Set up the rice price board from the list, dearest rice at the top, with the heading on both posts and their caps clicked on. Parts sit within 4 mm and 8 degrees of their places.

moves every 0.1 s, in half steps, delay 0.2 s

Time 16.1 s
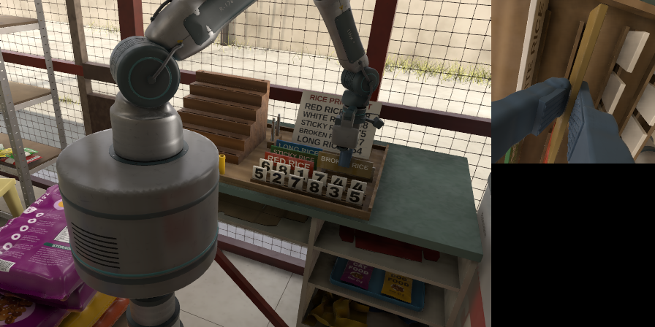C527 R573628509500600501460501408005e517487483

R394480538
R393492539
R391496540
R391496540
R391496540
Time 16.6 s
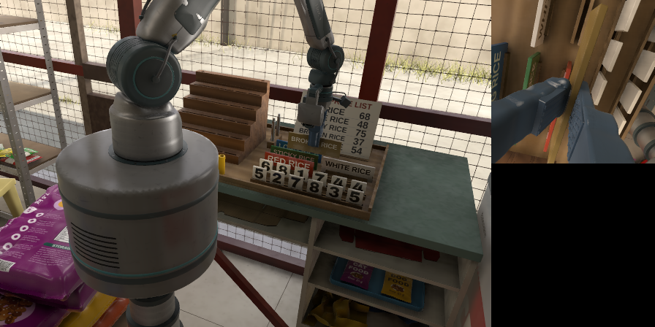C527 R548620519500600500460500408005e502476489

R393496539499500503500
R393496541
R392498542
R392498542
R391498540
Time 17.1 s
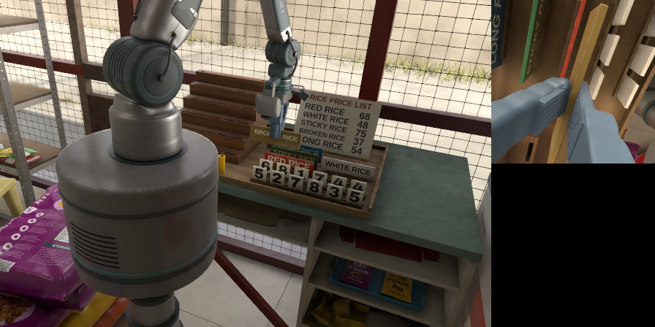C527 R520620530500600499460499408005e487472496

R391496540
R392496542
R394496541
R394498541
R392498542
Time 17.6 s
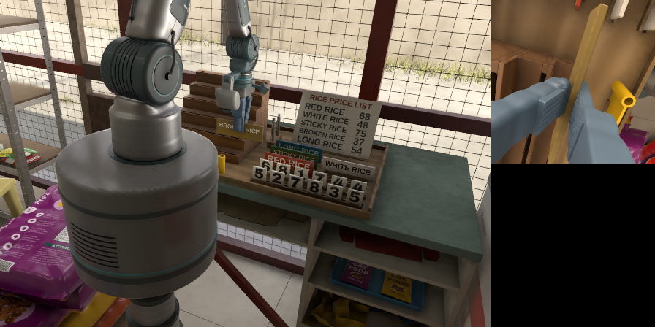C527 R492620540500600499460499408005e472470503

R392498542
R395506540
R401516538
R420532531
R446544522
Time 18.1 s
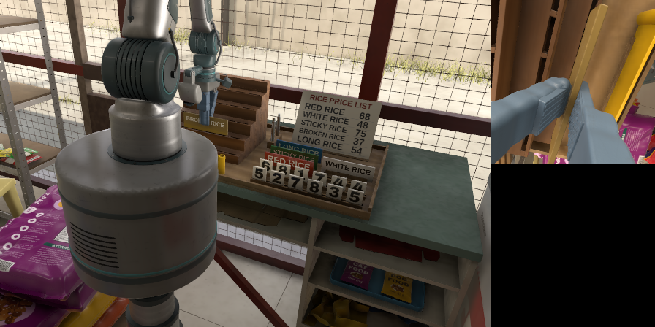C527 R464621551500600499460499408005e456471510

R472546510
R491536504
R500522500
hold
hold
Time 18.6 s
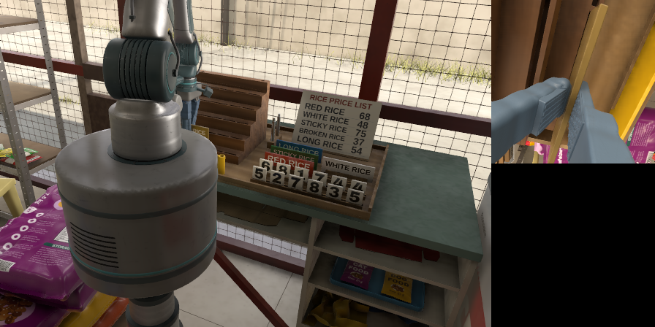C527 R454631555499600500460499408005e452478519

hold
hold
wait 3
R503498497
hold
hold
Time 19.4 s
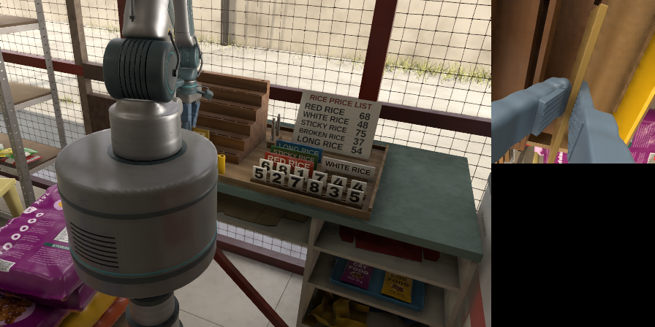C527 R454632555499600500460499408005e452479519

hold
R500498496
R499502494
R499506494
R500508496
R501508497
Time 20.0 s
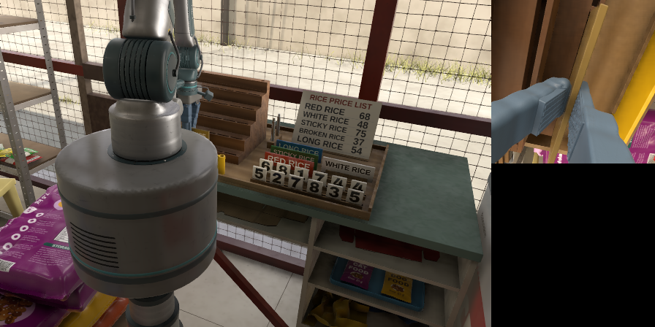C527 R454633554499600500460499408005e453479520

R501508497
R501508497
R501508497
R501508497
R501508497
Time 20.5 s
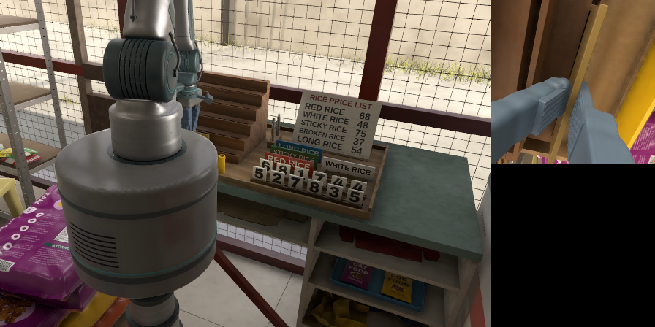C527 R454635554499600500460499408005e453481522

R501508497
R501508497
R501506497
hold
R501498497
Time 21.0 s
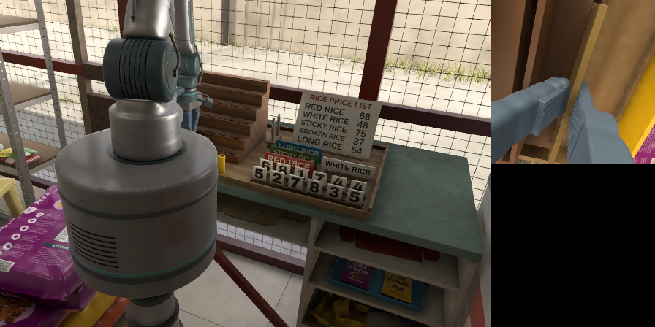C527 R454638554499600500460500408005e453483524

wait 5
R501498497500500500510
R501498497500500500508
hold
hold
R499496498
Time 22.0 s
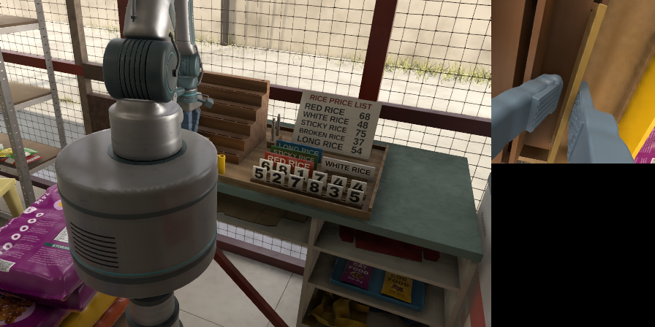C527 R455638554499600500460499408014e453483524

R498486496
R499472494
R503450492
R513434490500500500506
R541442473
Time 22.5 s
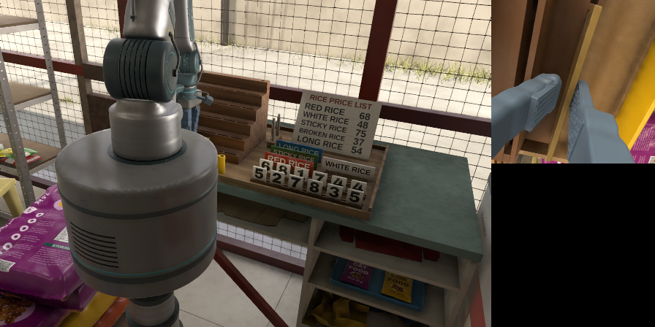C527 R454633553499600500460500408014e453479520

R571462453
R588482441
R592492437
R592498437
R592500437
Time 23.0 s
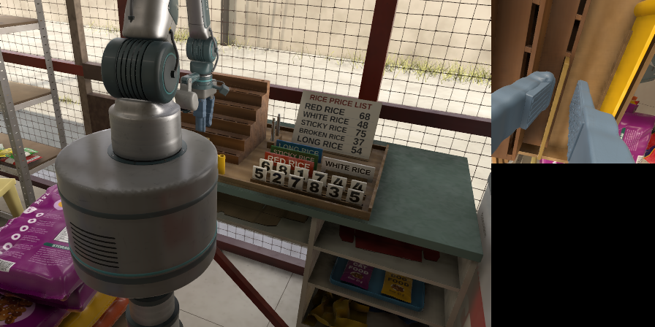C527 R472624543499600500460499408020e463471508

R592500437
R592498437
R592498437
R592498437
R592500437
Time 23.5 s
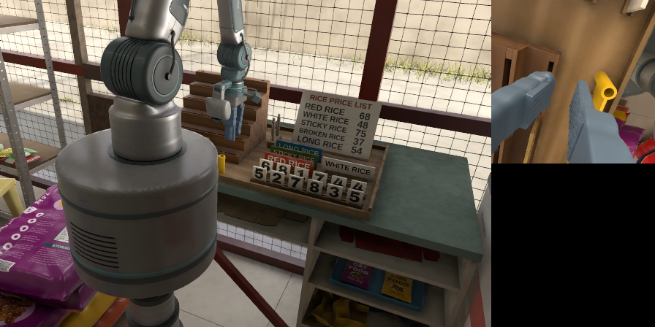C527 R496624527498600500460499408020e479470499

R592500437
R592498437500498496500
R590498438
R591498438
R594498439
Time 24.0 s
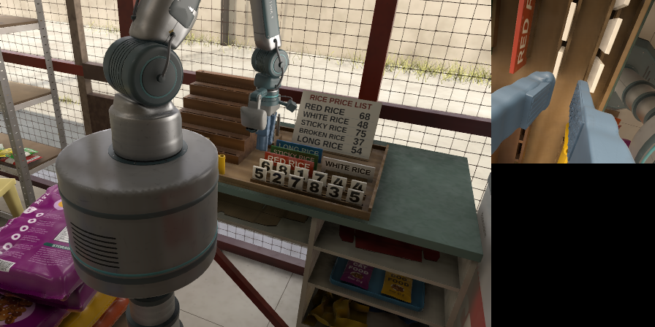C527 R520624511499600501461500408020e493471488

R593498438
R591500439
R591500439
R591498439
R587502440
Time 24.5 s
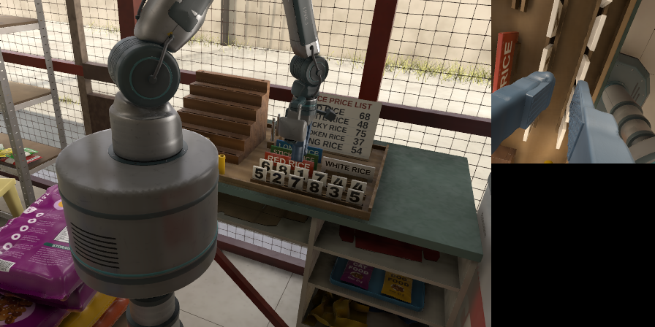C527 R544624495499600501461500408020e506474476

R583506444
R566518456
R547528468
R522530481
R508524492
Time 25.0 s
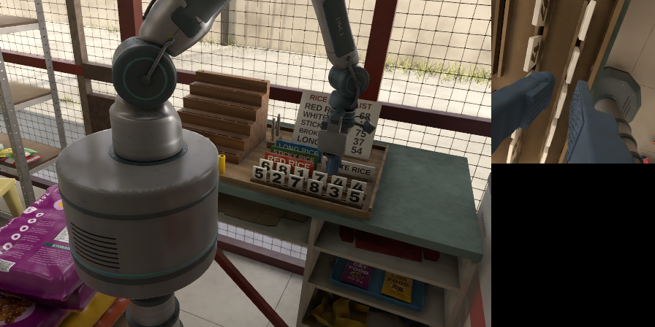C527 R563628483499600500461500408020e516481469

R499512498
R498504501
hold
hold
R497496499
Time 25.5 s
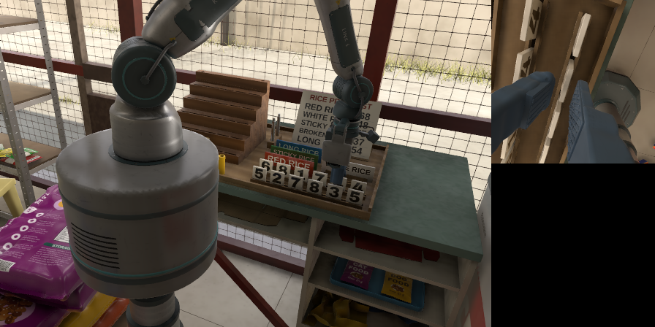C527 R565632482500600500461500408020e519484469

hold
hold
R496496500
hold
R496496500
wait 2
R498510501
R498522501
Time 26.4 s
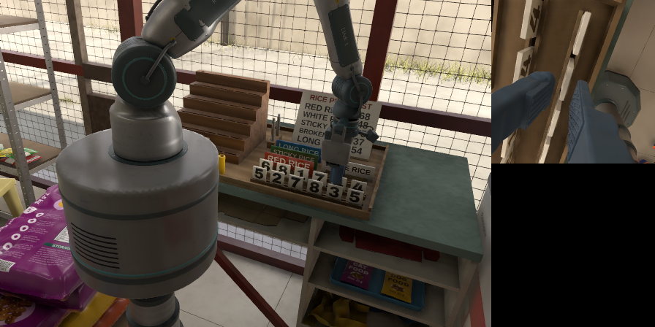C527 R564631482500600500461500408020e519483469

R499536503
R500542504500502500500
R500536504
R499524503
R498510501
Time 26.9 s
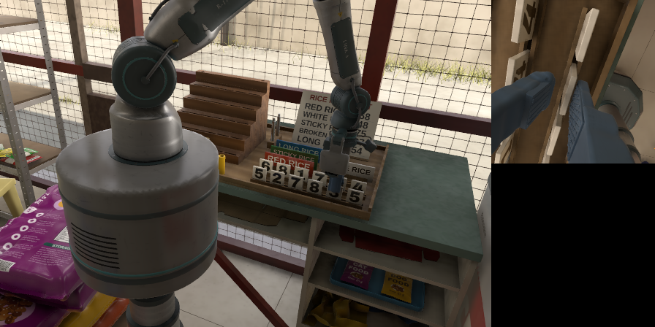C527 R565640483500600500460500408020e524490471

R497502499
hold
R497498499500500500480
hold
hold
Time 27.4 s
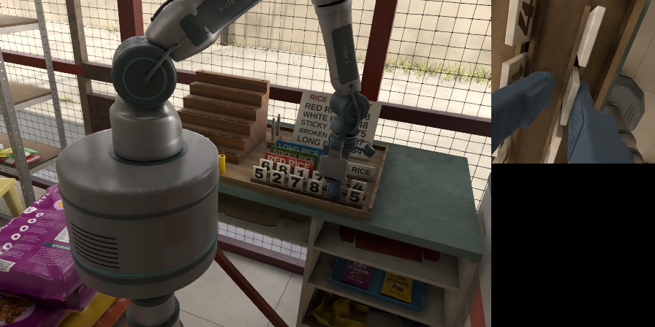C527 R565642483500600500460500408020e525491471

hold
hold
hold
R499494498
R499484498
R497468499
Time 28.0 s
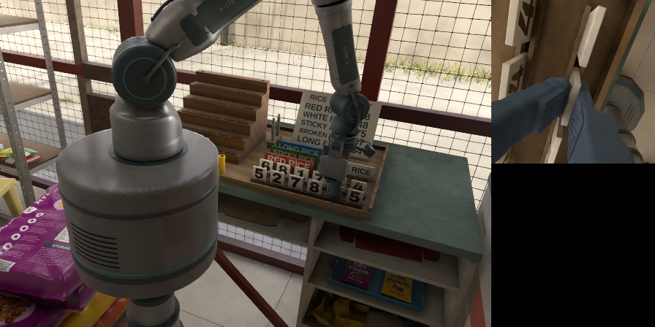C527 R565642483500600500460500408005e525491471

R492444501
R487426506
R469416518
R451416533
R432434548
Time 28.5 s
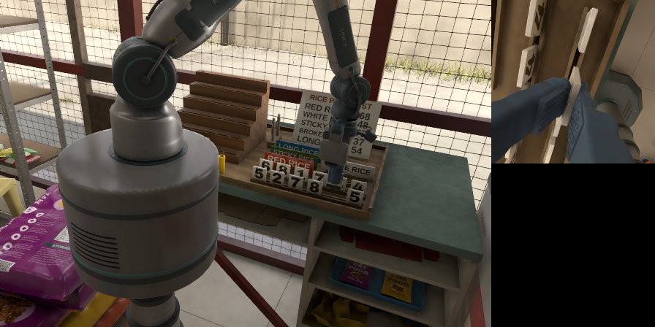C527 R562628485500600500460500408005e516481470

R418458556
R410484562
R408498563
R406506564
R406506564
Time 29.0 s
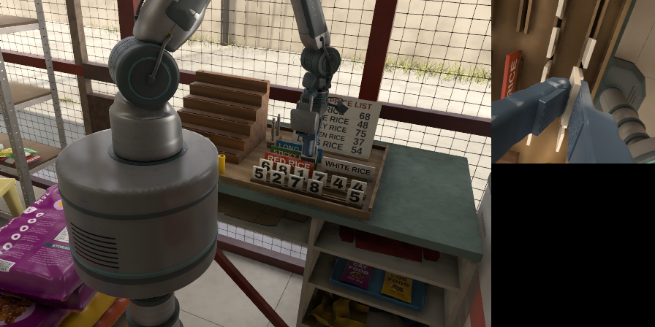C527 R541618500500600499460500408005e500471478

R408508563
R408510563501498502500
R406510564
R406508565501500502500
R406508565
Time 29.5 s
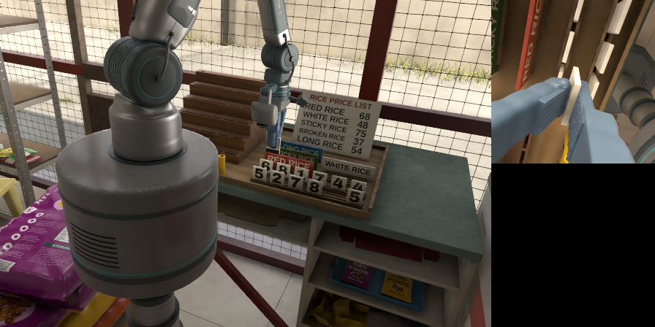C527 R518621516500600499460499408005e489469490

R406510565
R406510565
R408510565
R411512561
R418518556
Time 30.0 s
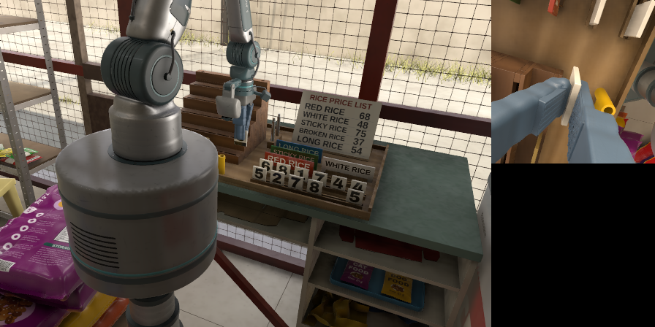C527 R494624533500600499460499408005e476471502

R437530545
R457540532
R479538516
R493526503501500502500
R499512498
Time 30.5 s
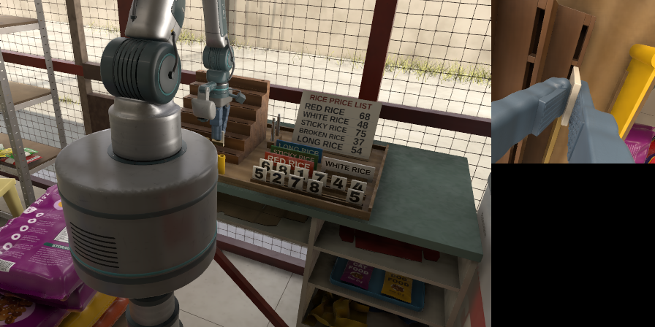C527 R479632543500600499460499408005e469477514

hold
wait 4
R501500497
hold
hold
hold
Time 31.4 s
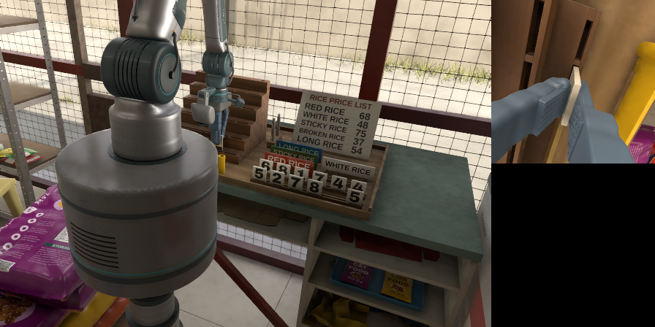C527 R479634543499600499460499408005e470479515

hold
R499498498
R497502499
R497506499
R499508498
R501508497
R501508497
R499510498
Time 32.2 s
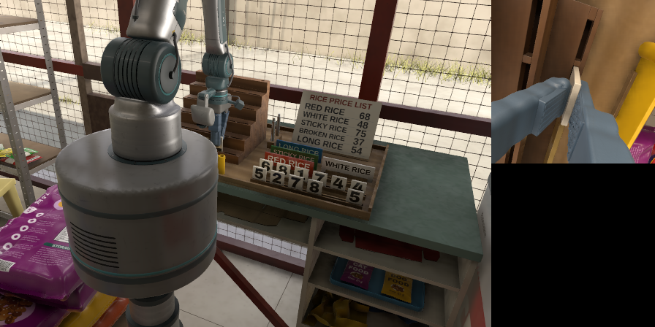C527 R479635543499600499460499408005e471480517

R499510498
R499510498
R499506498
hold
hold
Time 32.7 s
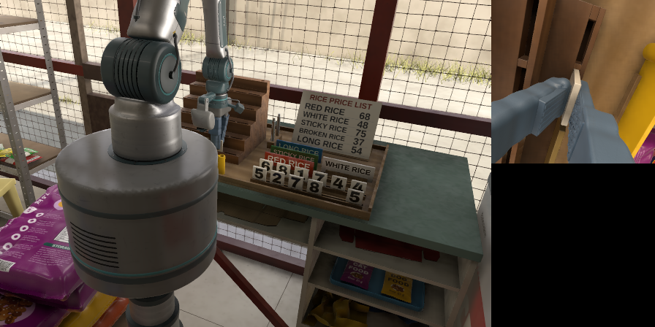C527 R479638543499600499460499408005e471482519

R499498498
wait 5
R501498497500500500510
R501498497500500500508
hold
hold
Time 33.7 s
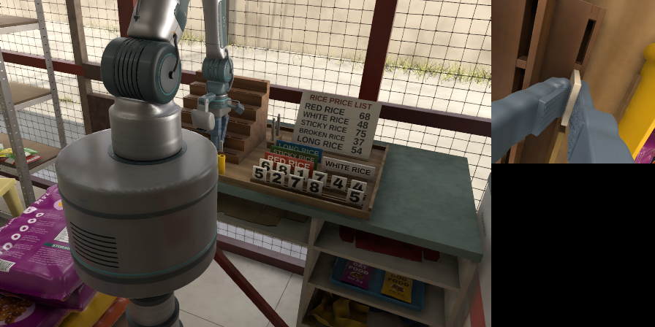C527 R479638543499600499460499408013e471482519

R499490498
R498478496
R501458493
R509436490
R528436474500500500506
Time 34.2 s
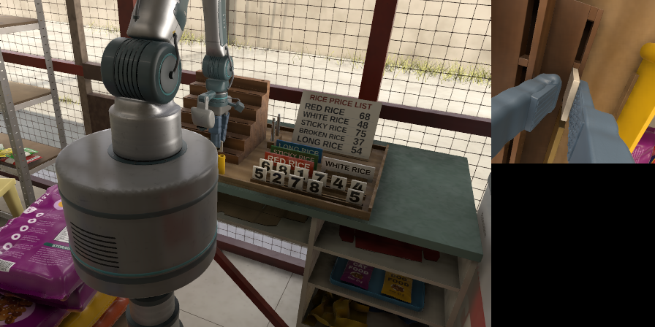C527 R479634543499600499460499408014e470479516

R557454451
R579478432500500500500
R588492426
R587498425
R587498425
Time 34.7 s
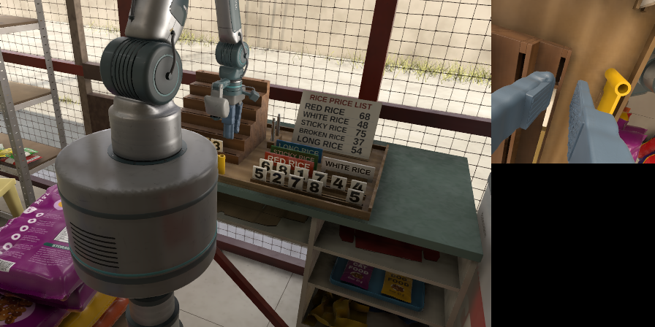C527 R494624530499600500460499408020e478471501

R587498425
R587498425501500497500
R587498424
R587498425
R586500427
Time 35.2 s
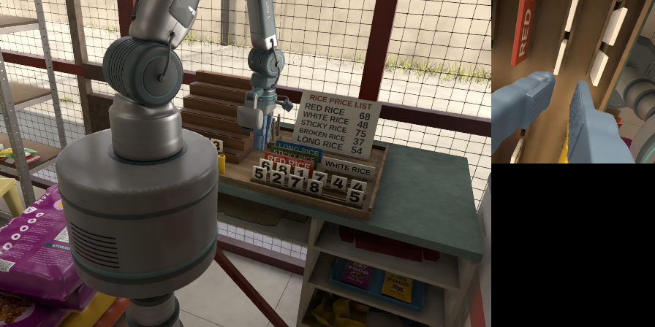C527 R517624511499600501460500408020e492470488

R583504431
R571512438
R555524452
R535532469
R513530485
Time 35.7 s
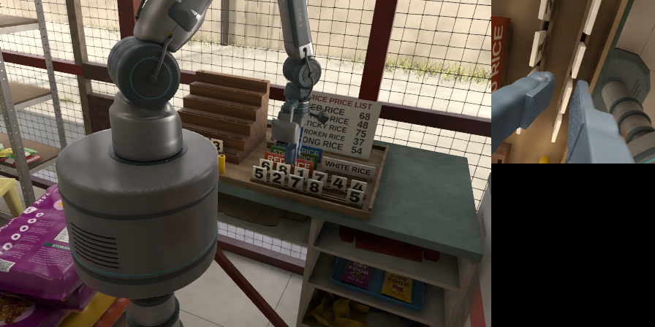C527 R537627495499600501460500408020e505474478

R502520495
hold
hold
hold
hold
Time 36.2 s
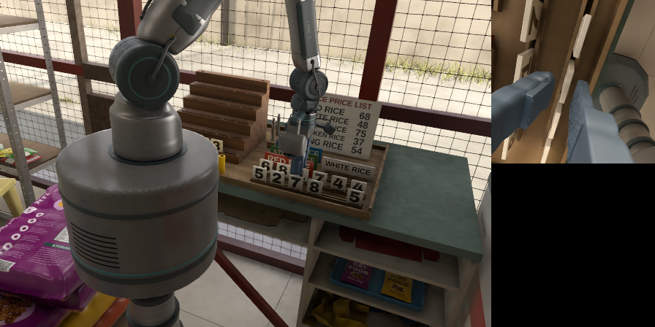C527 R539632493499600500460500408020e509478478

hold
R496498502
hold
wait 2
R497508499
R496520500499498498500
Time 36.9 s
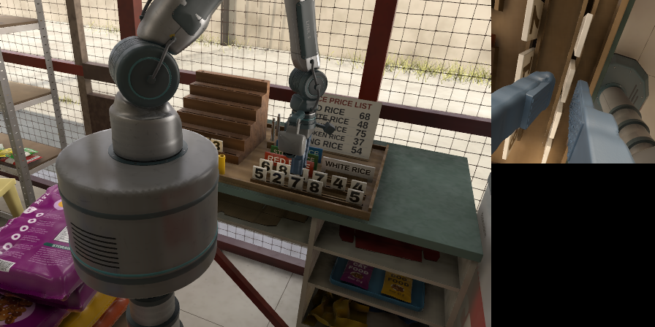C527 R539632494500600500460500408020e509478479

R496536502
R497542503
R499536503
R499522503
R498508501
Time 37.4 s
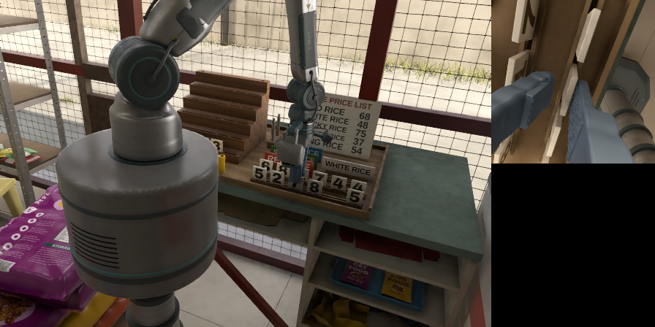C527 R539641494500600500461500408020e515484482

hold
hold
R497498499500500500480
hold
hold
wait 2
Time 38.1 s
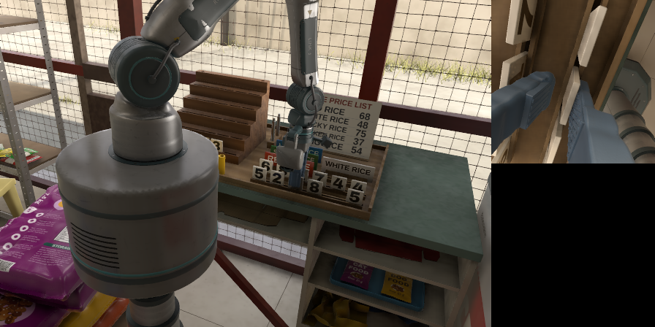C527 R539642494500600500461500408016e516486483

hold
R499496498
R499486498
R497472499
R494450502
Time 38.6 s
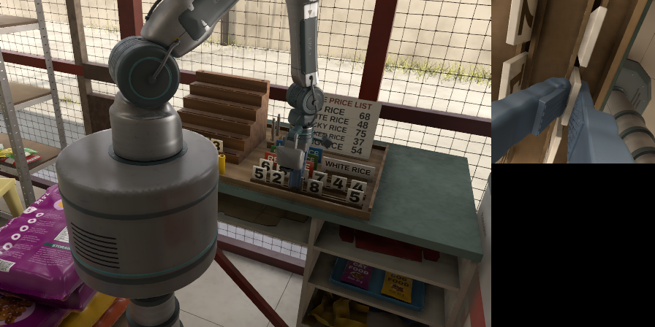C527 R539641494500600500461500408005e515485483

R488434507
R471426523
R452430540
R435450556
R427472564
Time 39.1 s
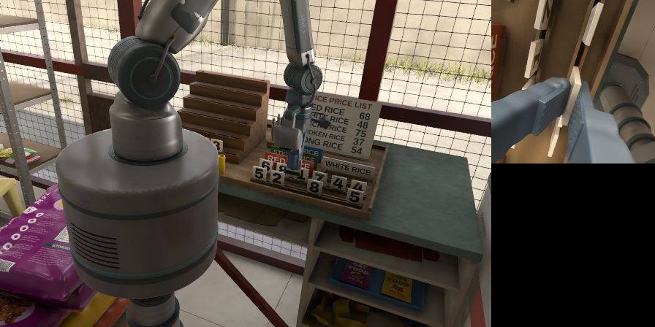C527 R534626499501600500461500408005e502473481

R423492568
R422500571
R420506572
R419506570
R419506570
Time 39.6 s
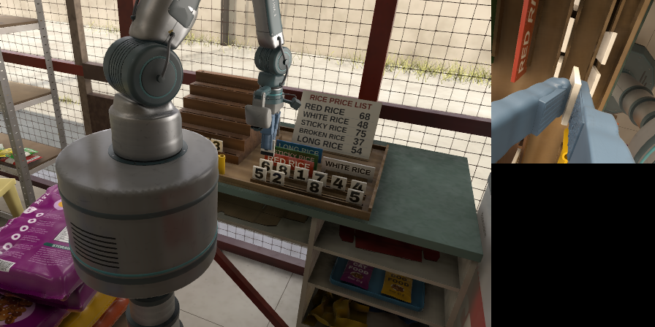C527 R514623517501600499461499408005e489470492

R421506569501500502500
R424512567
R433520562
R448530546
R467538529
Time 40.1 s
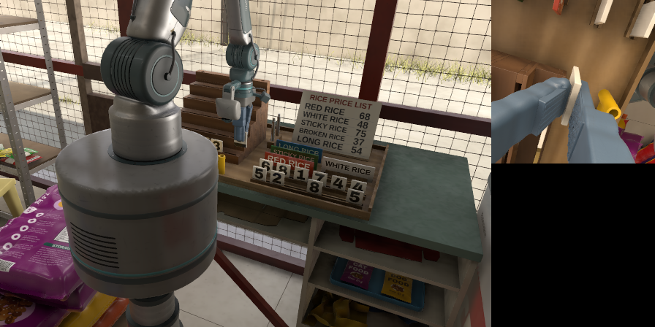C527 R495626534501600499461499408005e478473505

R483534512
R494524502
R499512498
hold
hold
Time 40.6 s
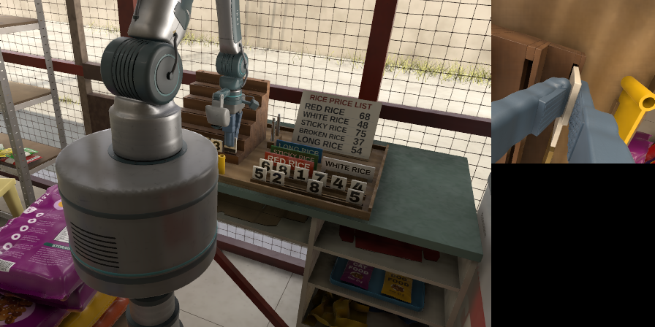C527 R490634538500600499461499408005e478478512

hold
hold
hold
R502498499
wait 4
R497496499
R497500499
R497504499
R497508499
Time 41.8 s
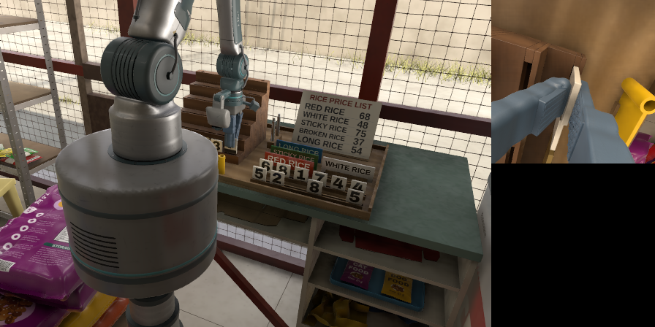C527 R491634539500600499461499408005e478478512

R499508498
R499510498
R499510498
R499510498
R499508498
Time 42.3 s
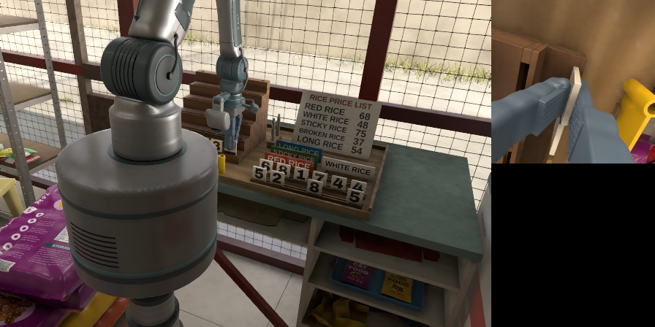C527 R490636539500600499461499408005e479481514

R499506498
hold
hold
R499498498500500500510
R499498498500500500508
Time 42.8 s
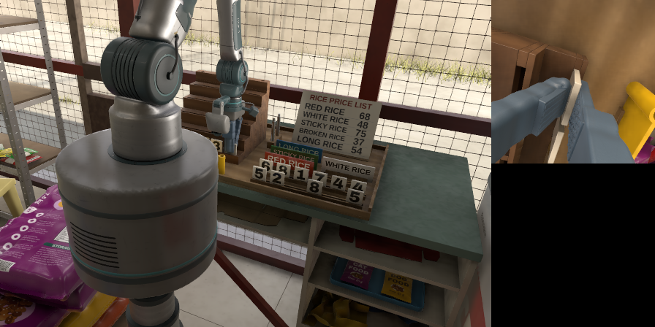C527 R490638539500600499461499408005e479482515

hold
hold
R499496498
R498486496
R498472496
R503450497
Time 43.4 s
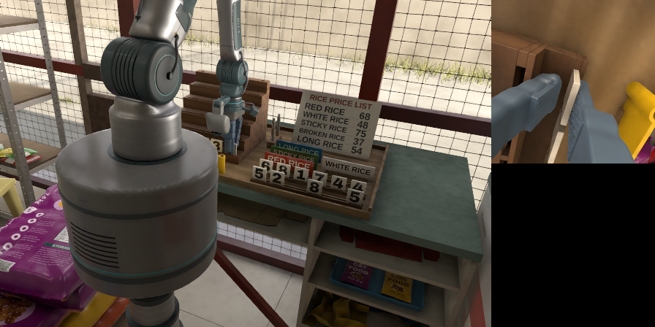C527 R491638538500600499461499408014e479481515

R513436494500500500506
R544444490
R577462482
R600482479
R605492477
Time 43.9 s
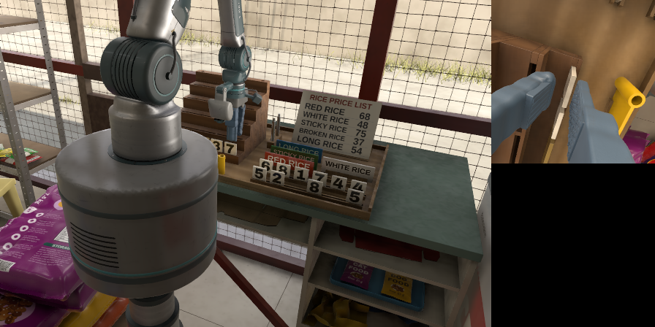C527 R496626537500600499461499408020e480473504

R605498477
R603498477
R603498477
R603498477
R603498477
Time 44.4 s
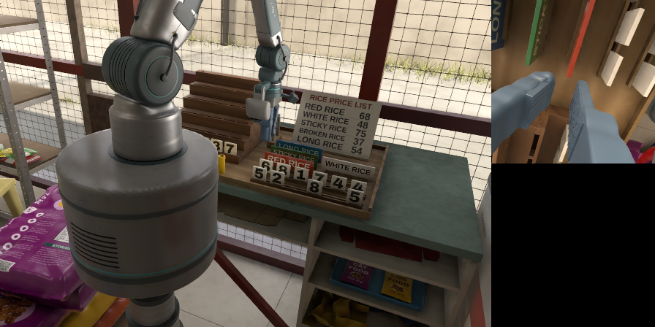C527 R524624532499600499461499408020e494477498

R603498477
R603498477501502497500
R603498477
R603496477
R601496477
